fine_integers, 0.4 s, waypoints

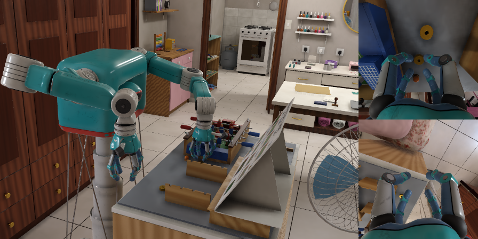R 320 -529 167, 1 -1 -100, -85 52 -1, 45, tips 0 -29 123, 30 0 123, 0 29 123, -30 0 123. L 458 -78 46, 0 1 -100, 59 -81 -1, 34, tips 0 24 123, 23 0 123, 0 -23 123, -24 0 123. Base. Camera 701 -1417 675, -23 91 -33, 96 26 4
32038,-52877,16736,-15361,27365,-209,4541,0,-2944,12342,2966,0,12340,0,2937,12345,-3000,0,12278,45755,-7782,4639,-29822,-9638,-5,3397,0,2399,12328,2334,0,12296,0,-2337,12317,-2366,0,12279,0,0,0

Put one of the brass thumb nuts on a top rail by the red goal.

32034,-52887,16728,-15360,27365,-209,4557,0,-2942,12346,2957,0,12345,0,2927,12350,-3010,0,12272,45663,-7806,3736,-29778,-9789,-30,3412,0,2407,12327,2289,0,12297,0,-2347,12313,-2356,0,12283,3,0,-1
